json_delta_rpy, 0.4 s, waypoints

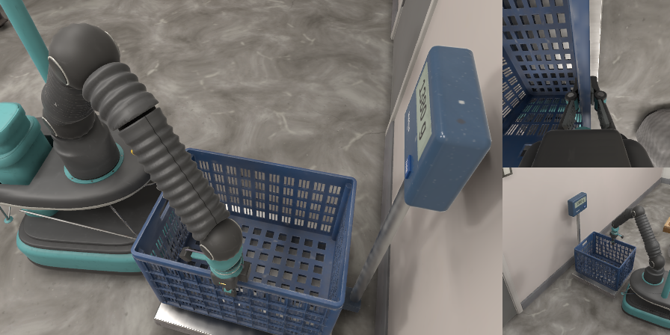R 522 -345 345, 1 1 -100, -17 -98 -1, 10. Camera 626 -667 1164, -9 64 -76, 100 9 -3

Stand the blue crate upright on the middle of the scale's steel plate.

{"arm": {"position": {"x": -1.3, "y": -5.6, "z": -13.3}, "rotation": {"roll": -0.6, "pitch": 0.4, "yaw": 0.0}, "grip": 0.50}}
